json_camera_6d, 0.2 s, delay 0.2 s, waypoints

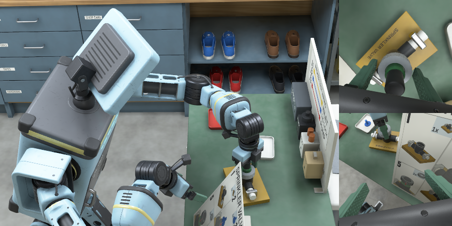R 64 231 1713, 55 30 78, 61 49 -62, 110. L 269 199 1926, 4 76 65, 73 -47 50, 70. Base. Camera 1501, -5 -76 -65
{"right": {"position": [0.064, 0.231, 1.713], "rotation": [0.566, -0.820, -0.087, 0.612, 0.489, -0.622], "gripper": 0.110}, "left": {"position": [0.269, 0.199, 1.926], "rotation": [-0.685, -0.452, 0.572, 0.728, -0.471, 0.499], "gripper": 0.070}, "base": [0.000, 0.000, 0.000]}

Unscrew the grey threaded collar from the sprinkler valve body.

{"right": {"position": [0.065, 0.231, 1.713], "rotation": [0.566, -0.820, -0.087, 0.612, 0.489, -0.622], "gripper": 0.110}, "left": {"position": [0.269, 0.199, 1.926], "rotation": [0.143, -0.651, 0.746, 0.989, 0.058, -0.138], "gripper": 0.070}, "base": [0.000, 0.000, 0.000]}
